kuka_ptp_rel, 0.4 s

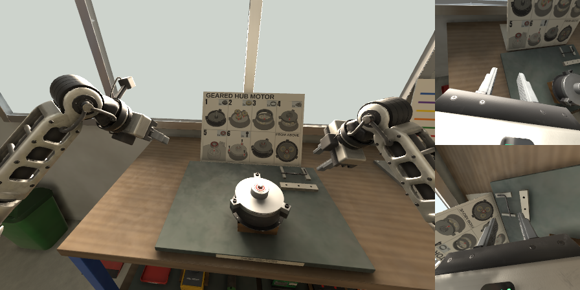R joints 52 33 -24 93 -136 98 113, 580 -258 142, 49 11 -86, -87 0 -50, 45. L joints 53 45 -26 112 -122 88 18, 536 218 215, 65 -28 -71, -39 -92 0, 44. Torso joints 404. Base. Camera 130 9 441, 86 8 -51, 10 -100 0

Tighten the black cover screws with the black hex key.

R: PTP_REL {A1 2.23, A2 2.65, A3 -1.19, A4 2.55, A5 3.58, A6 2.00, A7 2.44}
L: PTP_REL {A1 0.13, A2 -0.03, A3 -0.01, A4 -0.02, A5 0.04, A6 0.10, A7 0.02}
